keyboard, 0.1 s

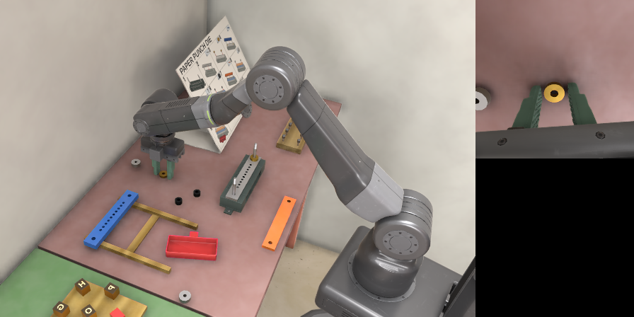R -148 896 973, 0 100 0, 93 0 -37, 32. Base. Camera 908, 5 65 76, 100 -7 0

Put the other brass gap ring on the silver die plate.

> x32
